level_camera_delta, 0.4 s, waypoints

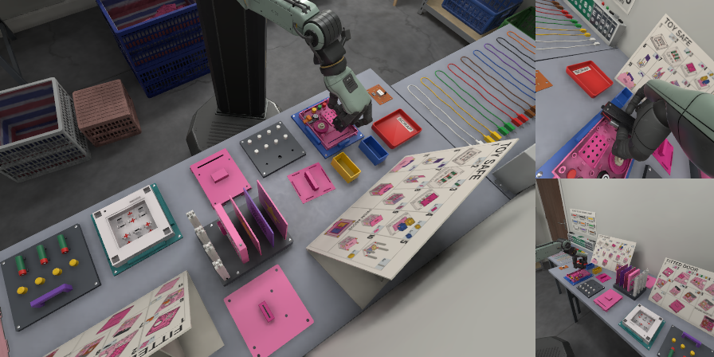R 234 694 545, 1 100 0, 71 0 -71, 21, tips 22 29 129, 23 83 130, 8 54 76, -14 52 68. Base. Camera 770, 1 89 45, 100 -1 0

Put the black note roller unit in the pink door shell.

R486510478499527501485t500506498i501493498m500499501r500500500 B500500500
